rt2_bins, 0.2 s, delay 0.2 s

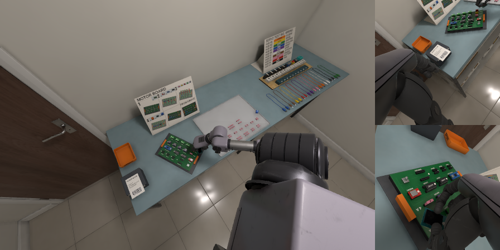R 254 -370 79, -5 -2 -100, 91 42 -6, 8, tips 15 30 109, 22 61 110, 5 45 63, -12 43 56, -28 41 51. L 346 280 370, -23 8 -97, -55 81 20, 96, tips 15 12 123, 26 -105 124, 5 -106 125, -16 -106 122, -40 -102 103. Base. Head -64 60. Camera 189 -60 936, 22 -45 -87, -90 -44 0

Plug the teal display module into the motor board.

0 148 154 126 127 129 183 255 128 128 128 128 128 128 128 128 128 128 128 128 128 128 128 128 128 128 128 128 128 0 128 128 128 128 128 128 128 128 128 128 128 128 128 128 128 128 128 128 128 128
